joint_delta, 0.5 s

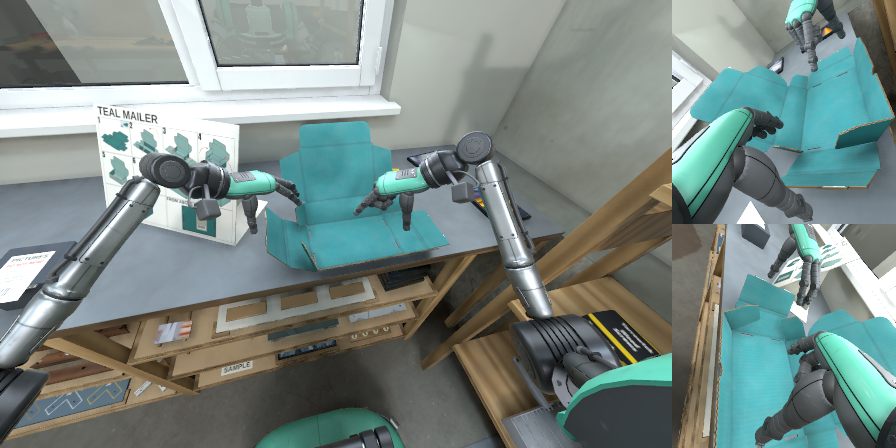R joints 32 30 -1 109 69 -96 -36, 495 -204 906, 4 10 -99, 46 88 10, 72, tips 15 -13 123, 15 106 124, 6 43 74, -10 40 66, -21 39 60. L joints 51 30 -36 100 69 -68 -23, 550 32 904, 11 -22 -97, -43 87 -24, 96, tips 15 12 123, 21 -106 124, 4 -106 125, -12 -107 122, -28 -104 102. Torso joints 211. Base. Head -12 36. Camera 157 -18 1261, 68 -16 -71, -20 -98 3

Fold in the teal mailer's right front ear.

R416518580542514523499473t500517500i500476489m500500500r500500500l500500500 L536454479463557472403479t500484501i500517501m500512500r500512500l500513506 B500500500
